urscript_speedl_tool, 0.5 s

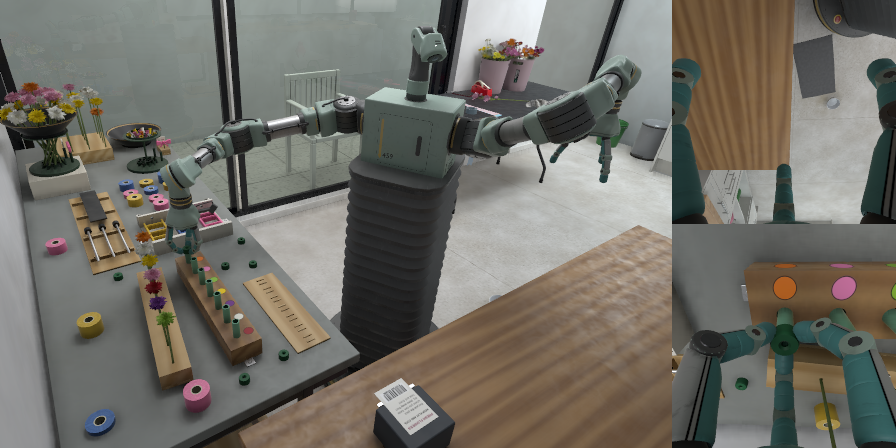R -413 756 1100, -4 100 2, 6 2 -100, 18, tips 0 -16 145, 15 9 145, -15 9 146. L 700 453 1123, 0 100 0, -90 0 44, 142, tips 0 82 147, 71 -41 147, -71 -41 147. Base. Camera 858, 2 51 86, 100 -4 0

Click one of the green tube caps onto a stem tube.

speedl(in_tool([0.004, 0.000, 0.021, 0.00, 0.00, 0.00]), a=5) # right
rq_move(211) # right
set_thumb([0.000, 0.000, 0.000]) # right
set_index([-0.002, 0.000, -0.003]) # right
set_middle([0.000, -0.002, -0.002]) # right
speedl(in_tool([-0.001, -0.004, 0.001, 0.00, 0.00, 0.00]), a=5) # left
rq_move(0) # left
set_thumb([0.000, 0.000, 0.000]) # left
set_index([0.000, 0.000, 0.000]) # left
set_middle([0.000, 0.000, 0.000]) # left
set_base([0.000, 0.000, 0.000])
